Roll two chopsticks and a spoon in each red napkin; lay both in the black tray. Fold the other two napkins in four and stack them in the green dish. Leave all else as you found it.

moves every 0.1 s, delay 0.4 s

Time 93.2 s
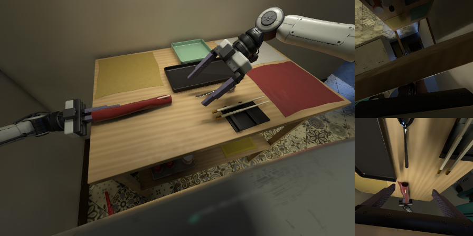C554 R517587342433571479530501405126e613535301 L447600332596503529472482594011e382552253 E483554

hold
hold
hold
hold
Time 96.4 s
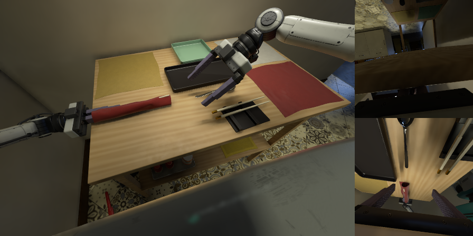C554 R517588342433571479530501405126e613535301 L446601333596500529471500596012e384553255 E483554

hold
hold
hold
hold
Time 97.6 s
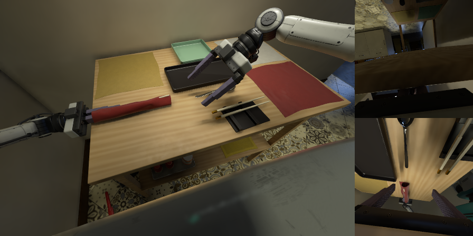C554 R517588342433571479530501405126e613535301 L446601333596500529471500596012e384553255 E483554

hold
hold
hold
hold
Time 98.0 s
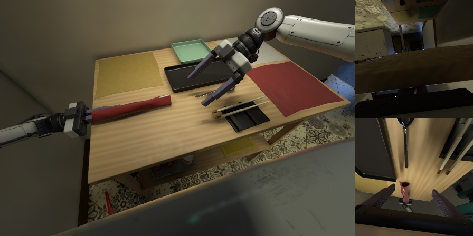C554 R517588342433571479530501405126e613535301 L446601333596500529471500596012e384553255 E483554

hold
hold
hold
hold
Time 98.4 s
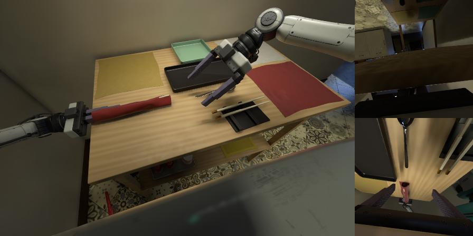C554 R517588342433571479530501405126e613535301 L446601332596500530470500596012e384553255 E483554

hold
hold
hold
hold
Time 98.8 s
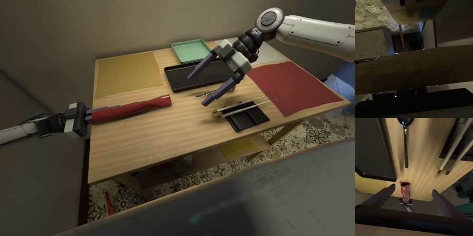C554 R517588342433571479530501405126e613535301 L446602332596500529471500596012e384553255 E483554

hold
hold
hold
hold
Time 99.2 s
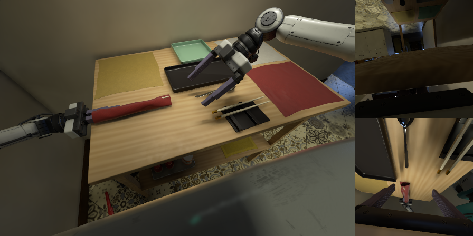C554 R517588342433571479530501405126e613535301 L446602332596500529471500596012e384554255 E483554

hold
hold
hold
hold
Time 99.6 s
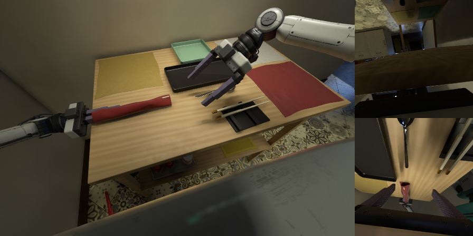C554 R517588342433571479530501405126e613535301 L446602332596500529471500596012e384554255 E483554

hold
hold
hold
hold
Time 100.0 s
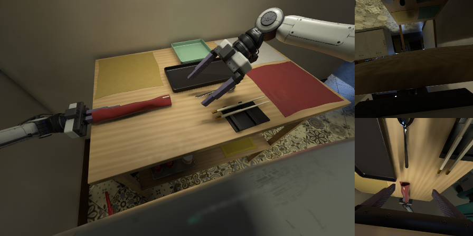C554 R517588342433571479530501405126e613535301 L446602332596500529471500596012e384554255 E483554

hold
hold
L500502500495499500500
L500500501489499499500
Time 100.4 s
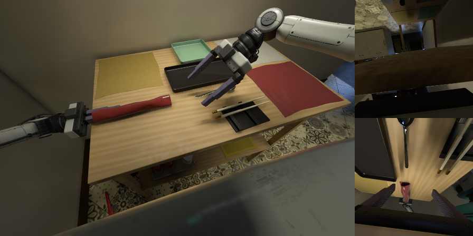C554 R517588342433571479530501405126e613535301 L446602332596500529471500596012e384554255 E483554

L500500502486500498500
L500500502485500497500
L500499501484499497500
L499499501484499497500e497499497
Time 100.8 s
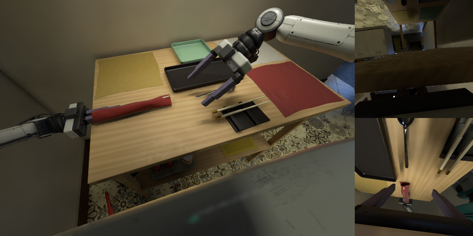C554 R517588342433571479530500405126e613535301 L446601333595501530470508595012e384552255 E483554

L499500501490500498500
hold
hold
hold
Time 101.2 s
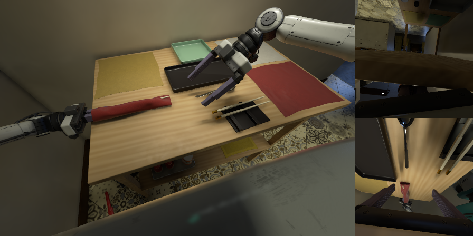C554 R517588342433571479530500405126e613535301 L446601333595504530470532590011e383551255 E483554

hold
L500497502501500499510
L500494503501500499514
L500495503
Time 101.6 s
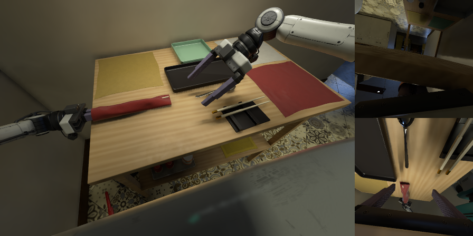C554 R517587342433571479530500405126e613535301 L446601333595504530470534589011e383551255 E483554

L499497503
hold
hold
hold
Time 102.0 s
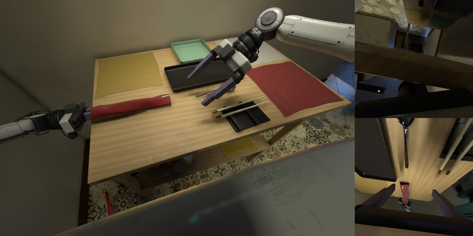C554 R517587342433571479530500405126e613535301 L446600334595503530471534589013e384551255 E483554

hold
hold
hold
R497500500500500499500 L498500499
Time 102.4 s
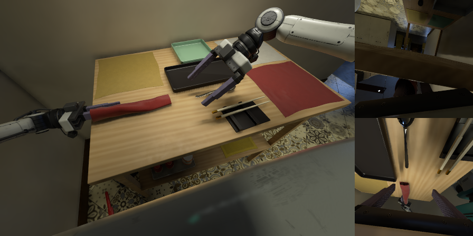C554 R517587342433571479530500405126e613535301 L446599335595503530471534589025e384551255 E483554

R492500499501500498496 L495500498
R486500498501500496500e490492508 L491500497
R481500498502500494493 L488500496
R478499499502500492500 L486500496
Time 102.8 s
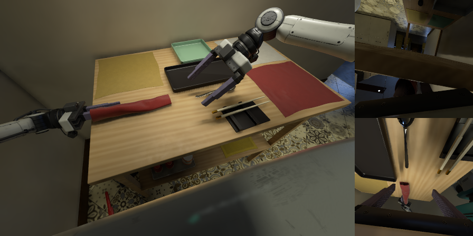C554 R517588342433571479530500405126e613535301 L446599334595503530471534589025e384551255 E483554

R477500498502500492496 L485500496
R477500498503500493500 L486500496
R477500498503500493497 L486499496
R478500498502500492500 L486499495
